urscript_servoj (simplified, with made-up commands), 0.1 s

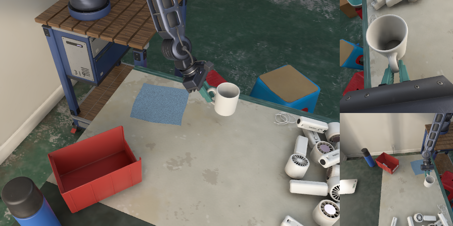R joints -57 42 2 108 -87 -19 -119, 488 635 94, -3 59 -81, 100 1 -3, 14. Camera 1287 796 873, -63 -25 -73, -38 93 1
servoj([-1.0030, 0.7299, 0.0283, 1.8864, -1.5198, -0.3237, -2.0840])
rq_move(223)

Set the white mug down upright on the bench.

servoj([-1.0157, 0.7889, 0.0243, 1.8797, -1.3290, -0.3226, -2.3035])
rq_move(255)
